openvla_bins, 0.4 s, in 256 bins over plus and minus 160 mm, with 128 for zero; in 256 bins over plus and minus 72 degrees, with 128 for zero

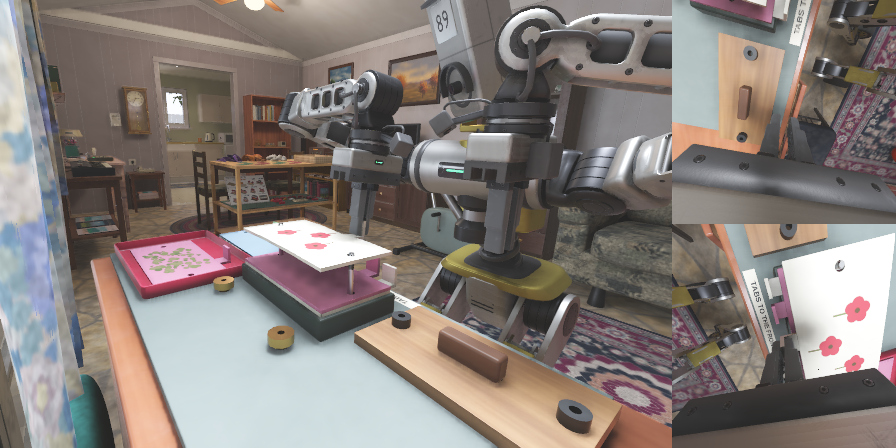R 38 5 560, -12 98 16, -78 0 -62, 4. L 193 19 403, -2 97 24, 79 -13 60, 12. Base. Camera 255, 2 -97 -24

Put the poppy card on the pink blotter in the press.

128 131 129 128 128 128 0 128 128 128 128 128 128 28 128 128 128
